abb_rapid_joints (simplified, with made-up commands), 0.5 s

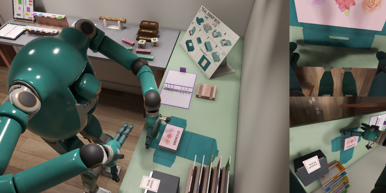R joints 54 91 -46 124 113 -53 -49, 386 -211 179, 13 57 -81, -1 82 57, 126, tips 0 -102 126, 12 102 129, -12 102 129. L joints 61 19 -47 91 52 -106 155, 431 13 21, -1 0 -100, -2 -100 0, 126, tips 0 88 138, 12 -86 139, -12 -86 139. Torso joints 475. Base. Camera 640 -627 989, -24 64 -73, 95 30 -5
T_ROB_R: MoveAbsJ [54.2,91.5,-46.2,124.4,112.8,-52.8,-48.8], v10, fine, tool0;
T_ROB_R: g_MoveTo 126.1;
T_ROB_R: Set_thumb [0.0,-101.9,125.9];
T_ROB_R: Set_index [11.5,102.0,128.9];
T_ROB_R: Set_middle [-11.5,102.0,128.9];
T_ROB_L: MoveAbsJ [60.5,18.9,-47.2,91.0,51.7,-106.3,154.6], v10, fine, tool0;
T_ROB_L: g_MoveTo 126.1;
T_ROB_L: Set_thumb [0.0,87.7,137.7];
T_ROB_L: Set_index [11.5,-86.3,138.7];
T_ROB_L: Set_middle [-11.5,-86.5,138.6];
Set_torso [475.2];
Set_base [0.0,0.0,0.0];

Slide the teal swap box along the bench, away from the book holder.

T_ROB_R: MoveAbsJ [54.2,91.4,-46.2,124.4,112.9,-52.9,-48.8], v10, fine, tool0;
T_ROB_R: Set_thumb [0.0,-101.8,126.3];
T_ROB_R: Set_index [11.5,102.3,128.7];
T_ROB_R: Set_middle [-11.5,102.3,128.7];
T_ROB_L: MoveAbsJ [65.4,17.5,-47.3,80.2,50.2,-101.1,145.2], v150, fine, tool0;
T_ROB_L: Set_thumb [0.0,87.8,137.5];
T_ROB_L: Set_index [11.5,-86.6,139.2];
T_ROB_L: Set_middle [-11.5,-87.3,139.0];
Set_base [0.0,0.2,0.0];
